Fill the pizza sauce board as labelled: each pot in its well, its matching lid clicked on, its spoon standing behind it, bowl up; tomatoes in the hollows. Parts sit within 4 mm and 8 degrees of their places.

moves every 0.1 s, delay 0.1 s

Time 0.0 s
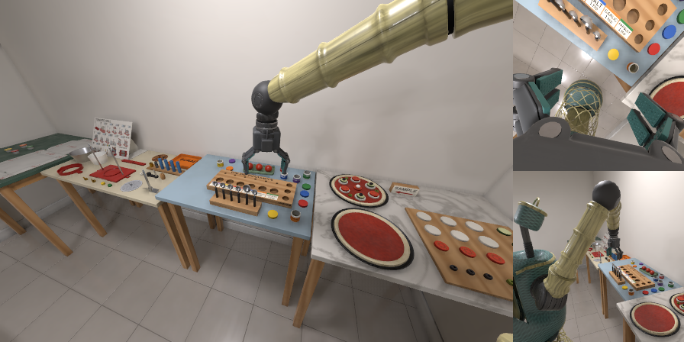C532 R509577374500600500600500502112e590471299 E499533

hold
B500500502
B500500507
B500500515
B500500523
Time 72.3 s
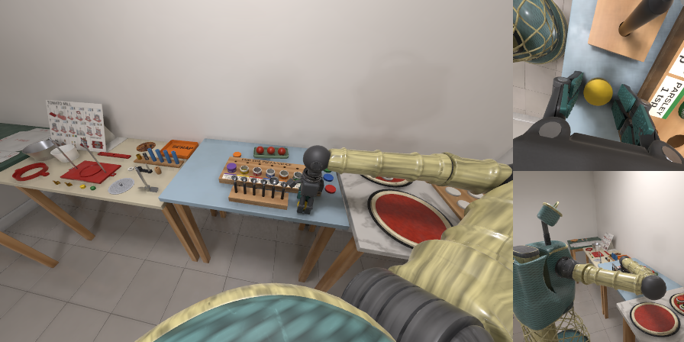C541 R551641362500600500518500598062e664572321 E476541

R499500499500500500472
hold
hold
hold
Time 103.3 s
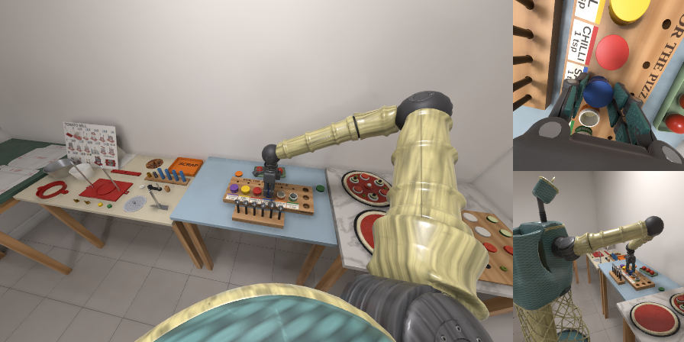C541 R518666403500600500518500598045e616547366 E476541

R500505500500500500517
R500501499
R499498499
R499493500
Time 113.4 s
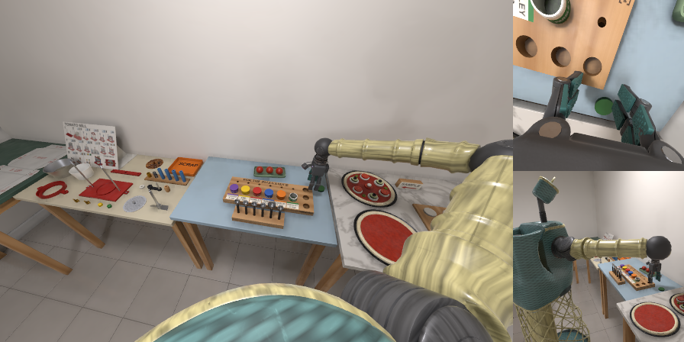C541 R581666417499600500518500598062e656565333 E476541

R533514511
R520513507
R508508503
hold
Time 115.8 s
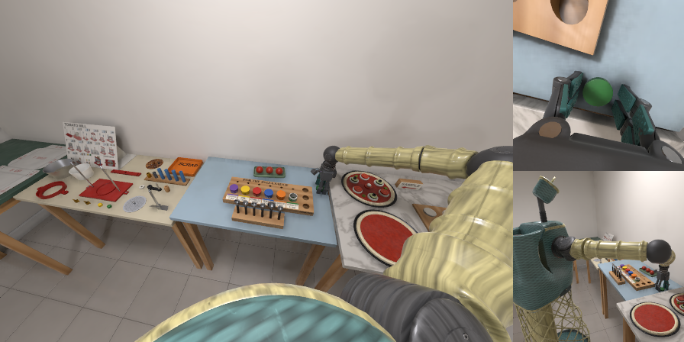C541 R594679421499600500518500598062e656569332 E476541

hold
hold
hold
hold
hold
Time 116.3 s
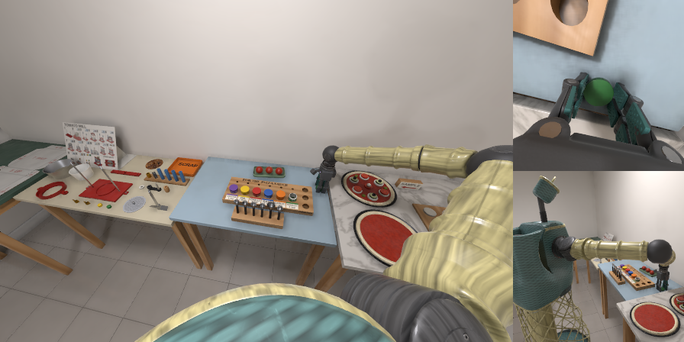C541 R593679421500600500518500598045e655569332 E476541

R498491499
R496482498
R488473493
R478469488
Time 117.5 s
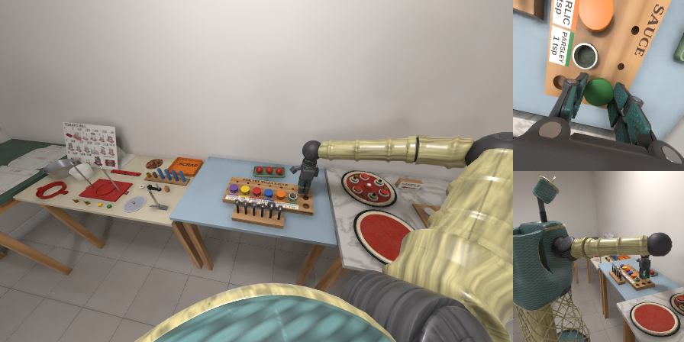C541 R560661403501600501518499598045e653562336 E476541

R474506486
R485509491
R493506496
hold
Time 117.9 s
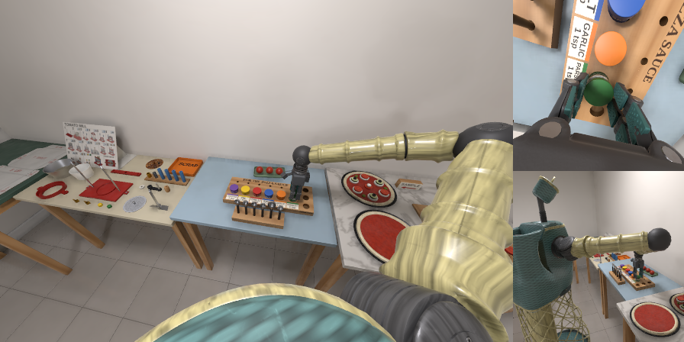C541 R551664397500600500518500598045e647558342 E476541

hold
hold
hold
hold
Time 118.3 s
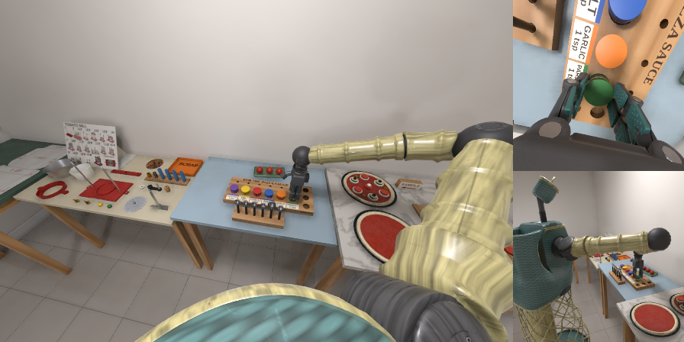C541 R550664397500600500518500598045e647558343 E476541

R500500500
R501499500
hold
R501500500
R500500500
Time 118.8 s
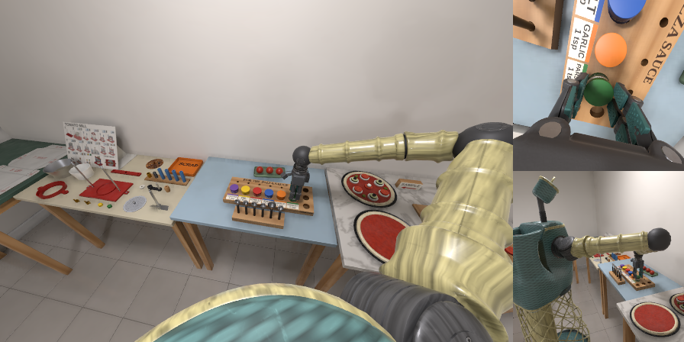C541 R551664397500600500518500598045e647558343 E476541

hold
R498500500
R497504499
R497507498
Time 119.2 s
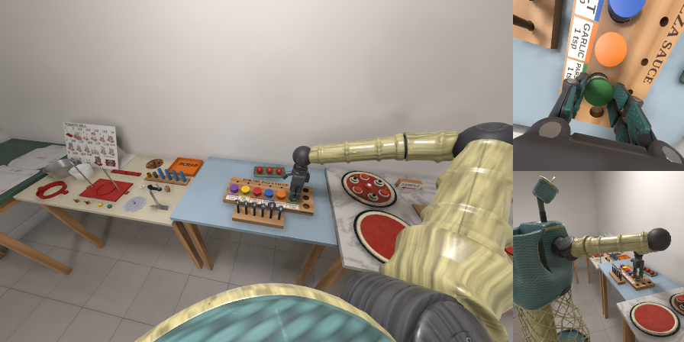C541 R551664397500600500518500598045e647558343 E476541

R498508499
R499507500
R500507500
R500508499
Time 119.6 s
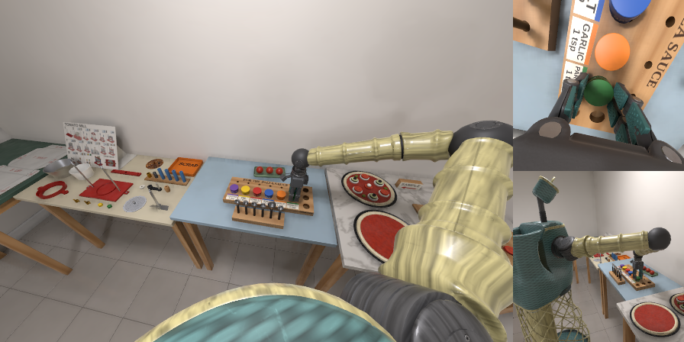C541 R550667397500600500518500598045e645558344 E476541

R500512499
R500514499
R500515500
R500511500
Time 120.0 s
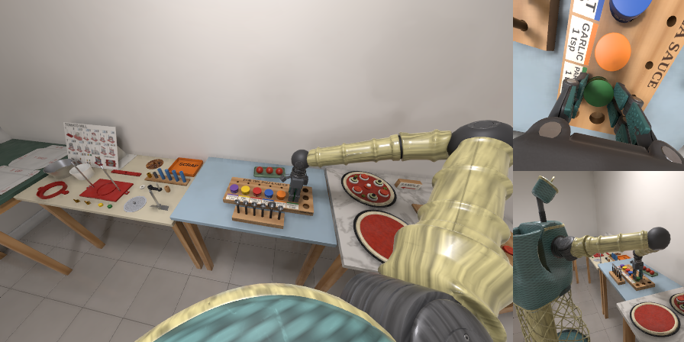C541 R550668398500600501518499598045e645558346 E476541

R501503499
R501496499
R500490499
R499488499
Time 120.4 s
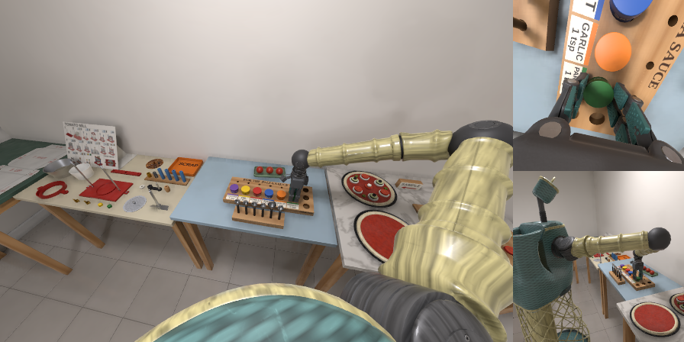C541 R550668397500600500518500598044e646558344 E476541

R499492499
hold
hold
hold
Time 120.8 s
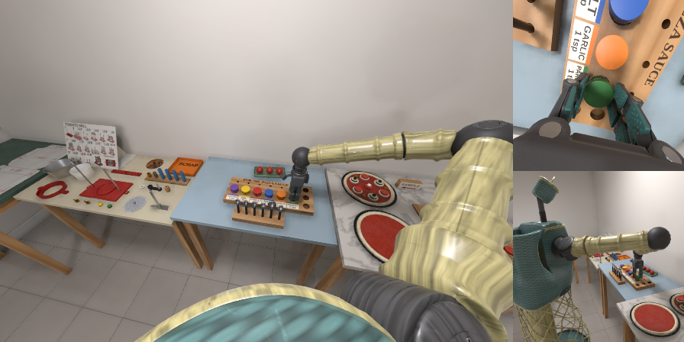C541 R550665397500600500518500598044e646558344 E476541

hold
hold
hold
hold
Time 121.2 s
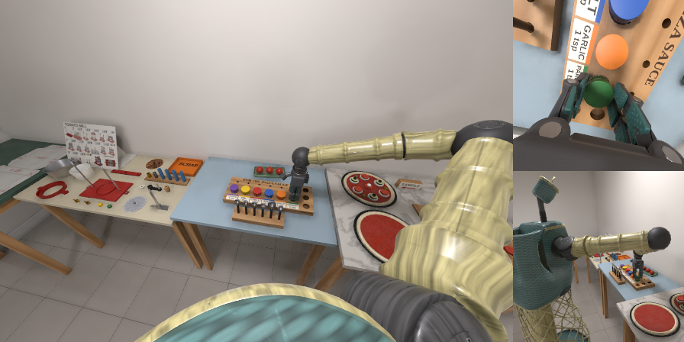C541 R550665397500600500518500598044e646558344 E476541

R499506500e499504502
R499511500
R500509500
R500504500500500500517
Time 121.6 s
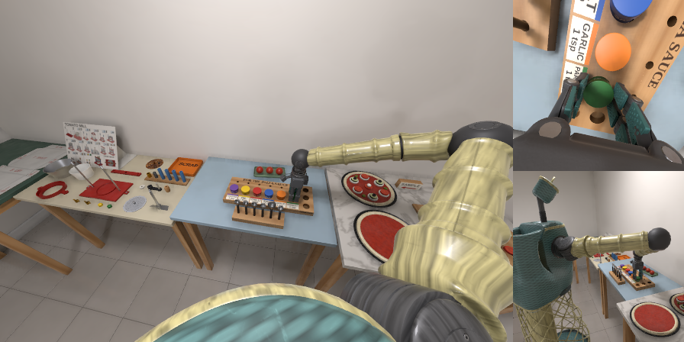C541 R550668397500600500518500598044e646559344 E476541

hold
R499498500
R499492500
R499486499
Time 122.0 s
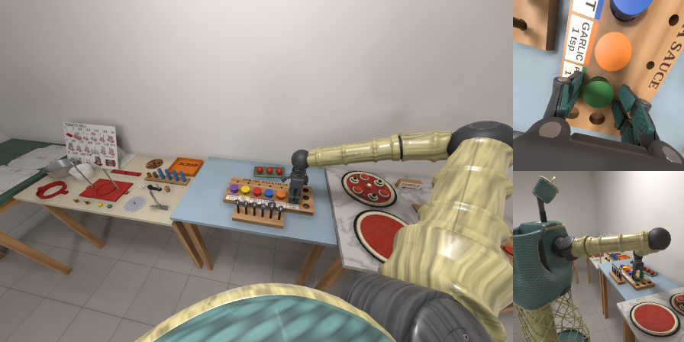C541 R550668397500600500518500598062e645559345 E476541

R497476498
R493467498500500500470
R482462496
R471462493e488483509
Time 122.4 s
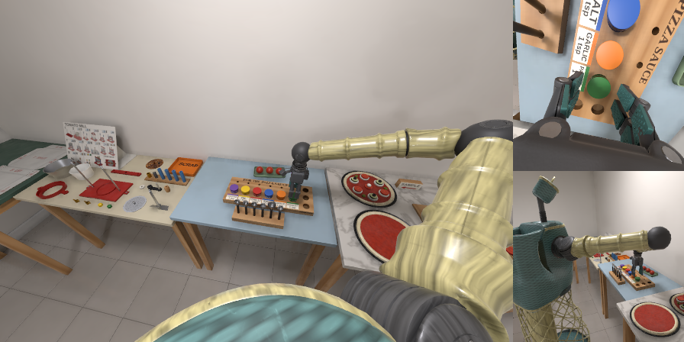C541 R548657397500600500518500598052e647557342 E476541

R462469491e480480516
R456476489e471476522
R453483488e465475525
R451488488e462477526
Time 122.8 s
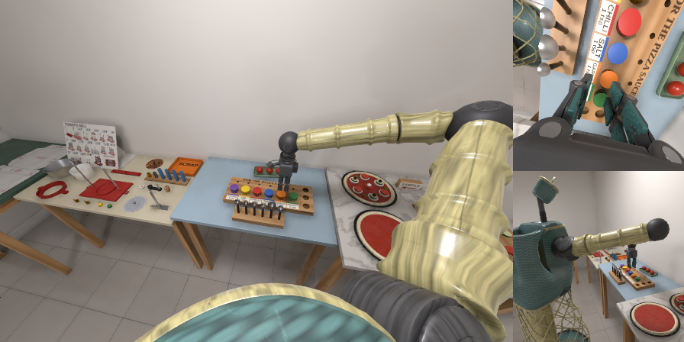C541 R531644392500600500518500598032e639548349 E476541

R451491487e460479525
R450494487e457481525
R450497487e455483524
R450498487e455484522
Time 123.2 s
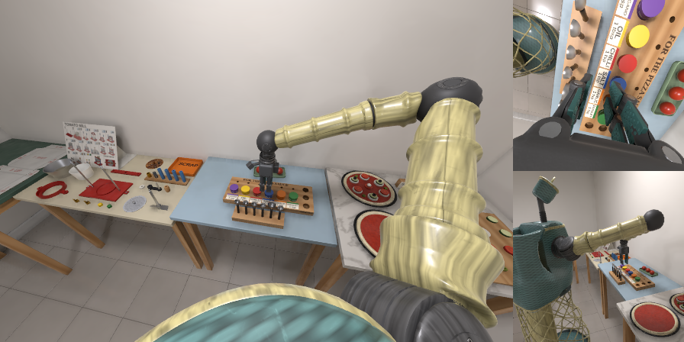C541 R510641387501600500518500598032e621538360 E476541

R450499488e453488521
R450501488e453491520
R452502488e453493518
R456504489e457495515
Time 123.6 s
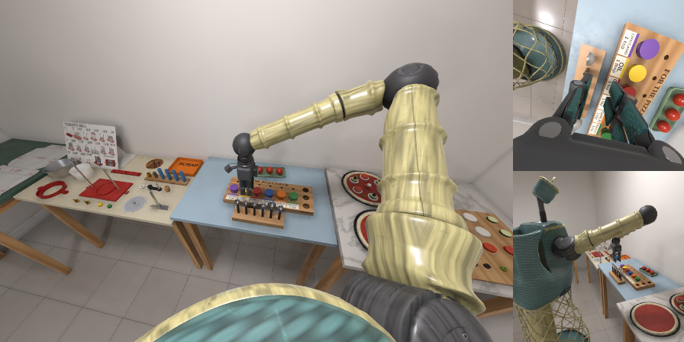C541 R489641382501600500518500598032e600532369 E476541

R468507492
R480509495
R491506498
hold
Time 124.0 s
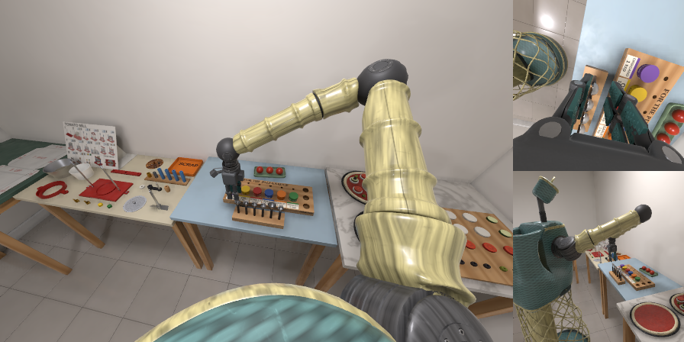C541 R477644379501600500518500598032e584531375 E476541

hold
hold
R500510498
R500520498500501501500e497510504
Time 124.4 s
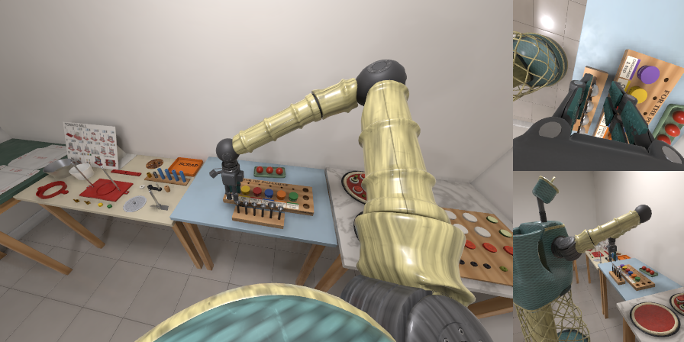C541 R477644379500600500518500598032e583531375 E476541

R500524499e497515506
R500521500
R500514499
R500506499
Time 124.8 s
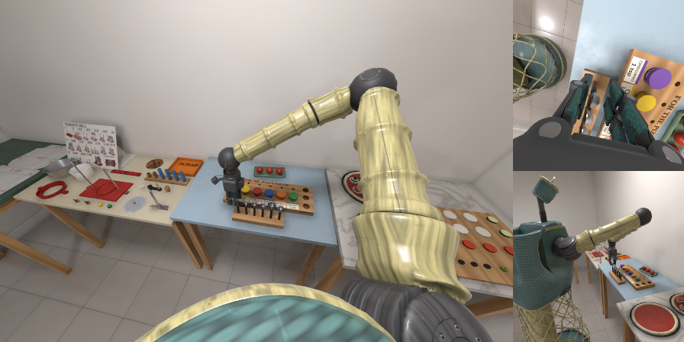C541 R477654378499600500519500598032e582536377 E476541

hold
hold
R500500500500500500475
hold
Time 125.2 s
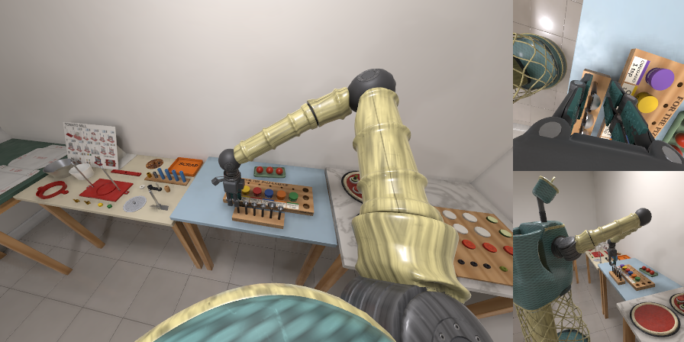C541 R477655378499600500519500598032e581537377 E476541

hold
hold
hold
hold
R500490500
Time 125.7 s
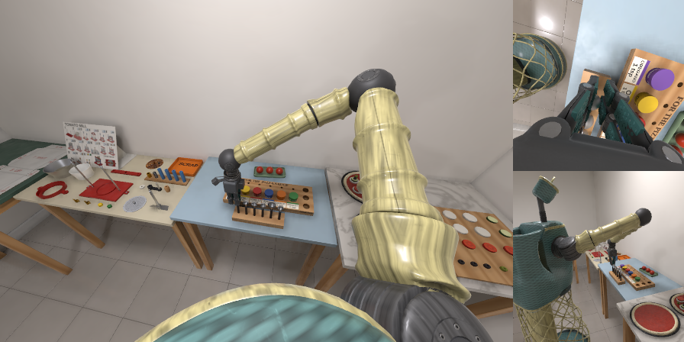C541 R477655378499600500519500598013e581537377 E476541

R500478500
R500465499e510486492
R500456499e513482489
R502450501e515479487
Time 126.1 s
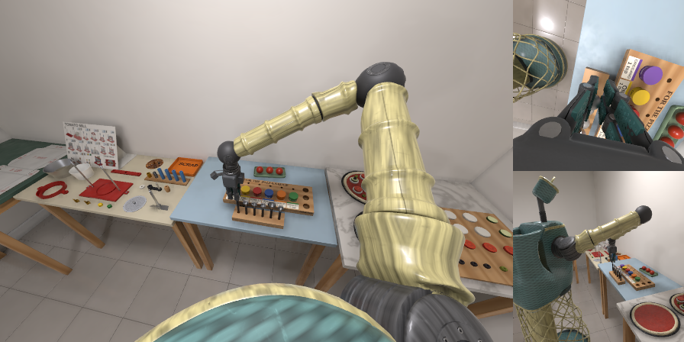C541 R477644378499600500519500598013e584533375 E476541

R504448502e516479486
R507448504e518481485
R510449506e521484485
R517455509e526489485
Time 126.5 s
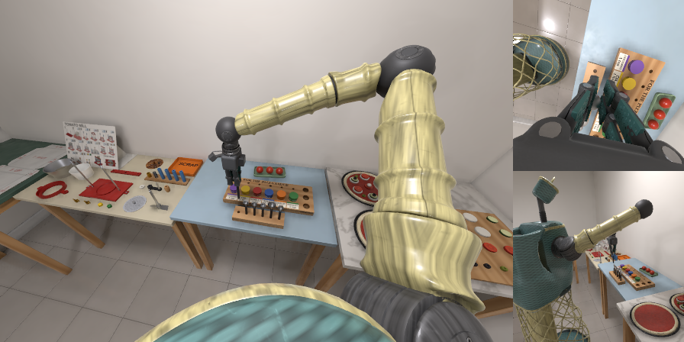C541 R480621380499600500519500598013e592523369 E476541

R525465513e529494485
R533484517e532505487
R539502520e535514489
R542515522e535519490
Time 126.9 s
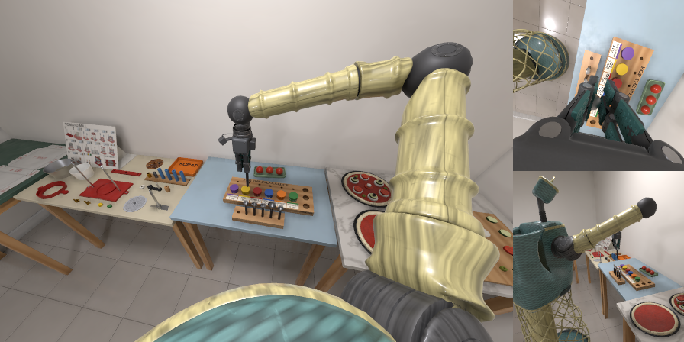C541 R491610386499600500519500598013e604522363 E476541

R542521522e533521490
R542523522e532523490
R542523521e531523489
R542523521e530522488
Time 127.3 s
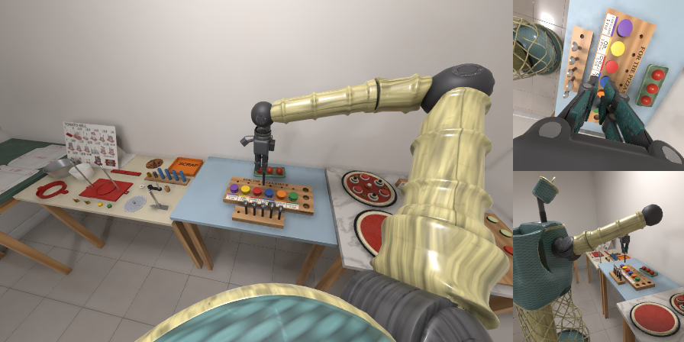C541 R510619395499600499519501598013e619531358 E476541

R542523521e527522488
R542523522e526521487
R542523522e525522487
R542523521
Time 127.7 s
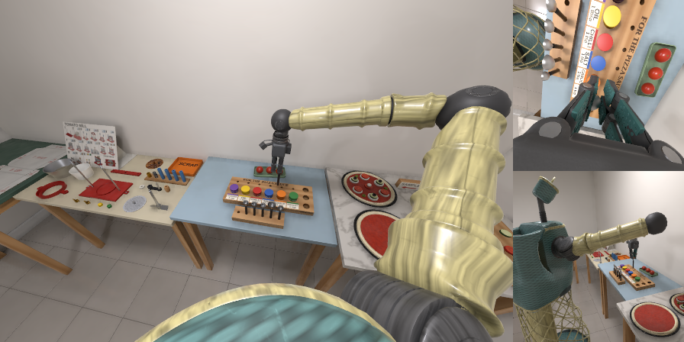C541 R528629405499600499519501598013e632541353 E476541

R542523520
R538521519
R533518517
R521517511
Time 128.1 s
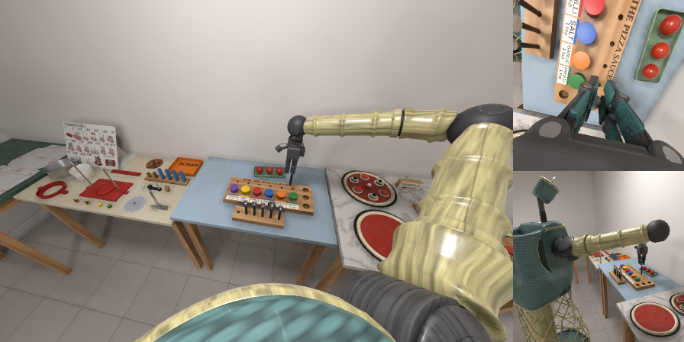C541 R545639414499600499519501598013e640549347 E476541

R511516505
R503509502e502506500
R500502500
hold
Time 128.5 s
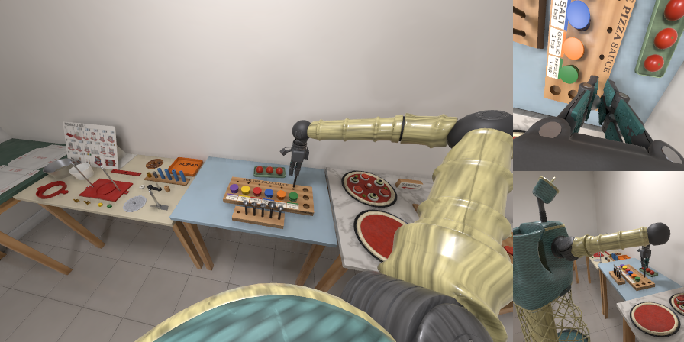C541 R550644416499600500519500598013e643552346 E476541

hold
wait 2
R498499500
hold
hold
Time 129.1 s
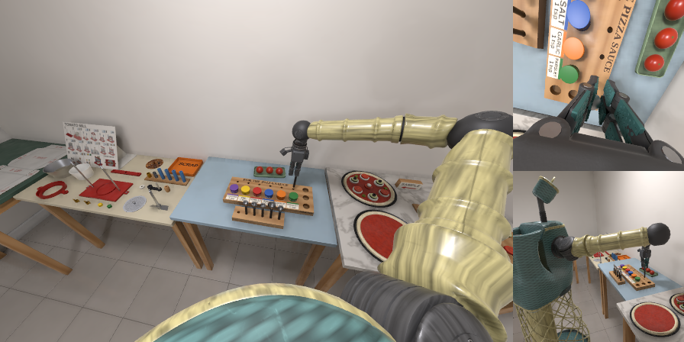C541 R550644416499600500519500598013e643553346 E476541

R499499499
hold
hold
R500504499
R500508499
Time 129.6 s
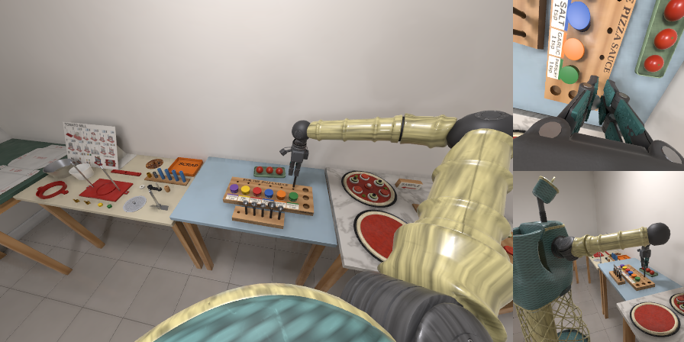C541 R550644416499600500519500598013e643553346 E476541

R500509500
R499508500
R499508499
R500510499
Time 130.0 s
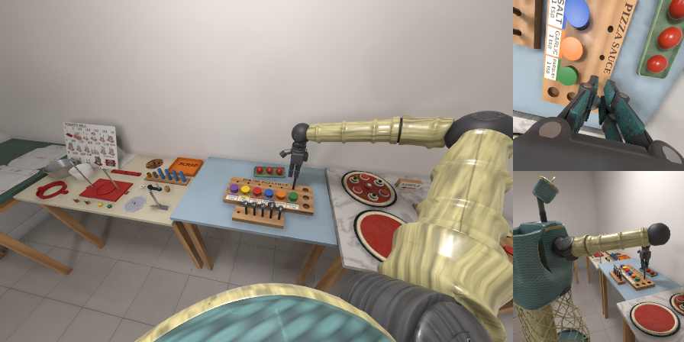C541 R550648416499600500519500598013e642553347 E476541

R500512499
R499512500
R499509500
R499505500
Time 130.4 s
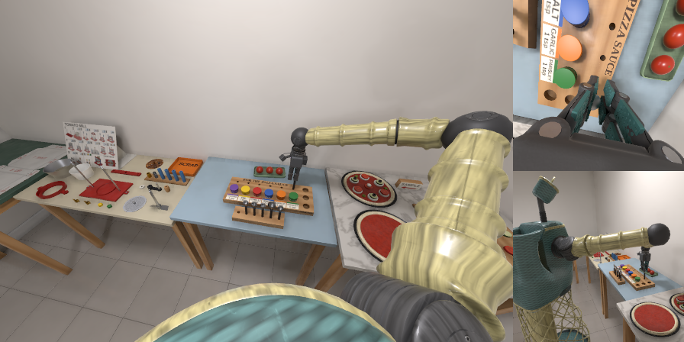C541 R550653416499600500519500598013e641554348 E476541

R500502499
hold
hold
hold
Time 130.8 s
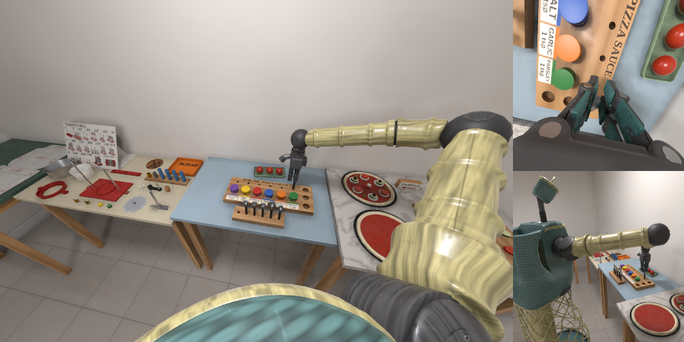C541 R550654416499600500519500598013e641554349 E476541

R500500499500500499519
R500498499
R499492499
R499485500
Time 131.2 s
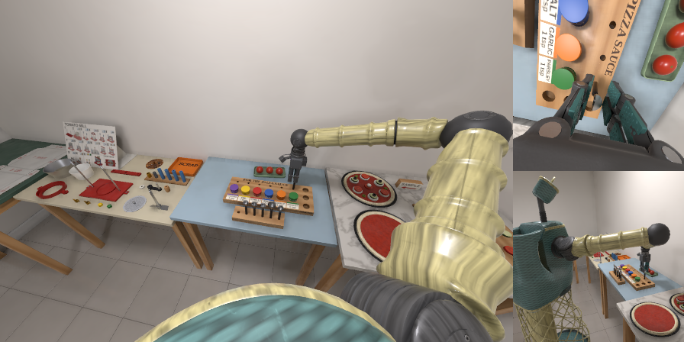C541 R550654416500600500519500598032e641554348 E476541

R497476499
R493471496e504496495
R480474488
R467483479
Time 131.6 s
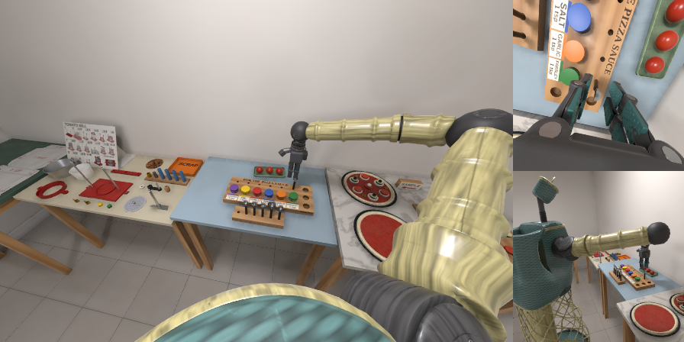C541 R548643415499600500519500598032e642552347 E476541

R457491474500499500500
R452497471e477486517
R451499470e472487520
R452501470e471486520
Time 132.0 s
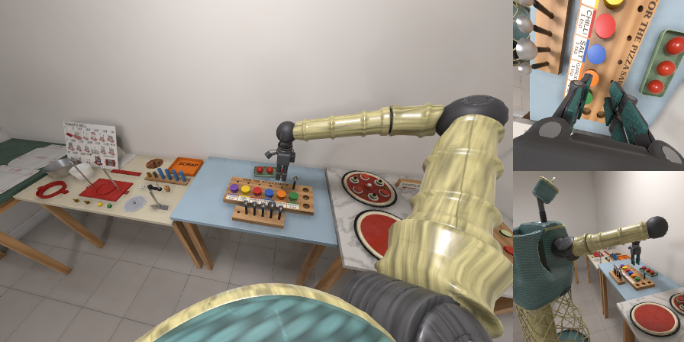C541 R530640404500600501518499598032e634546352 E476541

R452501470e466486521
R451501469e464486521
R451500469e460487521
R452500470e458488520
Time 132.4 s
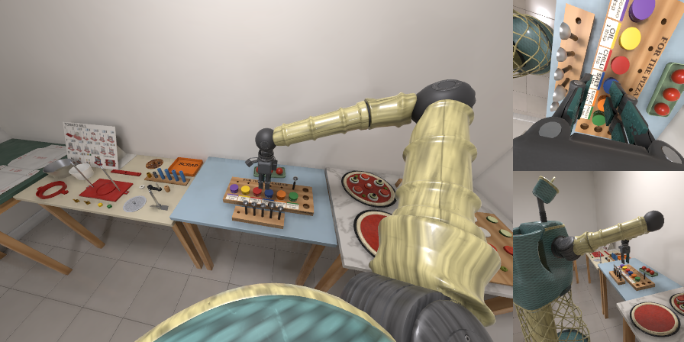C541 R509641390500600500518500598032e620540361 E476541

R453501471e456489519
R456503473e457490517
R467506479e466494513
R479509487500500500500e477501510
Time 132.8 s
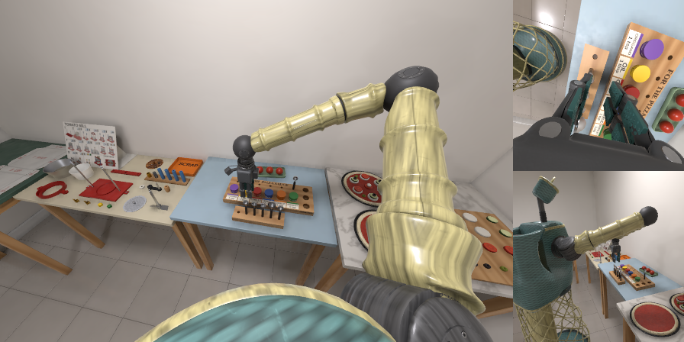C541 R490642378500600500518499598032e601534370 E476541

R491507494e489502505
hold
hold
hold
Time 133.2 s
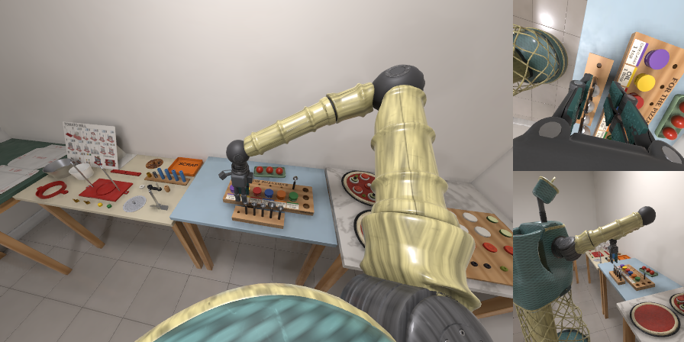C541 R486644376501600500518499598032e594534372 E476541

R500510500
R501520500500501501500
R501524500
R500521500e497511505
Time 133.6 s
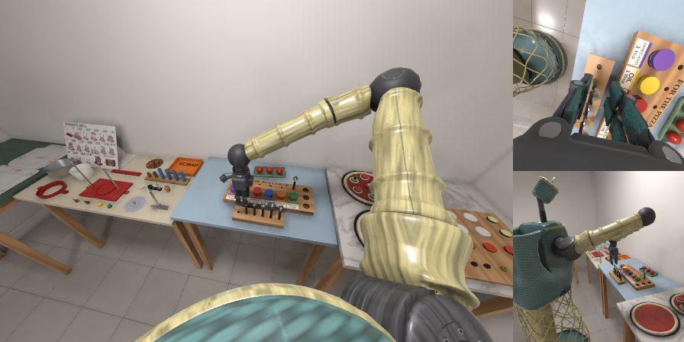C541 R487650376500600500519500598032e594535373 E476541

R499513499e498509504
R500505499
R500500500
hold
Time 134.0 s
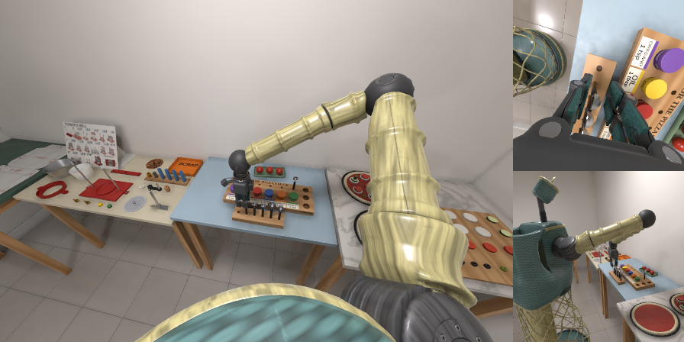C541 R487654376500600500519500598032e593539374 E476541

R500500500500500500475
hold
hold
hold
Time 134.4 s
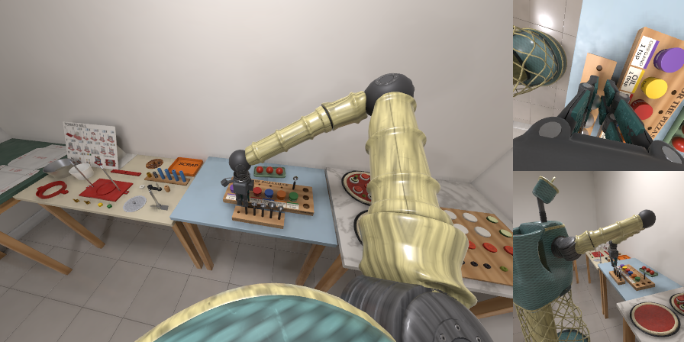C541 R487655376500600500519500598013e593539374 E476541

hold
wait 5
R500490500
R500479500
R500467500e510486492
